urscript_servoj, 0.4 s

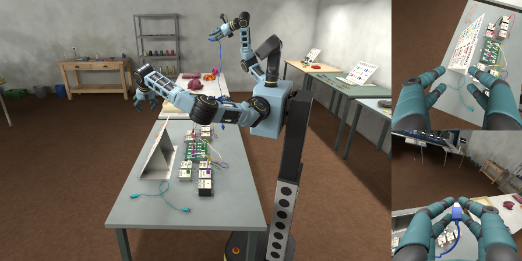R joints 112 35 -36 94 51 -115 106, 491 -250 785, 91 -7 -41, 6 -95 29, 5, tips 19 -11 131, 19 10 131, -19 14 132, -19 -15 132. L joints 123 63 -103 72 -61 82 -124, 572 363 503, 39 -40 -83, -71 -71 0, 40, tips 19 28 131, 19 -28 131, -19 -28 131, -19 28 131. Torso joints 810. Base. Camera -176 1223 888, 44 -79 -43, -88 -47 -2
servoj([1.9546, 0.6141, -0.6315, 1.6438, 0.8880, -2.0086, 1.8545]) # right
rq_move(244) # right
set_thumb([0.019, -0.011, 0.131]) # right
set_index([0.019, 0.010, 0.131]) # right
set_middle([-0.019, 0.014, 0.132]) # right
set_ring([-0.019, -0.015, 0.132]) # right
servoj([2.1516, 1.0979, -1.7935, 1.2566, -1.0716, 1.4391, -2.1600]) # left
rq_move(165) # left
set_thumb([0.019, 0.028, 0.131]) # left
set_index([0.019, -0.028, 0.131]) # left
set_middle([-0.019, -0.028, 0.131]) # left
set_ring([-0.019, 0.028, 0.131]) # left
set_torso([0.810])
set_base([0.000, 0.000, 0.0000])

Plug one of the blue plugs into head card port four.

servoj([2.0962, 0.7535, -0.6935, 1.2893, 1.4796, -1.9255, 1.5606]) # right
rq_move(245) # right
set_thumb([0.019, -0.010, 0.131]) # right
set_middle([-0.019, -0.025, 0.107]) # right
set_ring([-0.019, 0.024, 0.108]) # right
servoj([2.1516, 1.0963, -1.7936, 1.2548, -1.0717, 1.4396, -2.1600]) # left
set_middle([-0.019, -0.027, 0.131]) # left
set_base([0.000, 0.000, -0.0002])
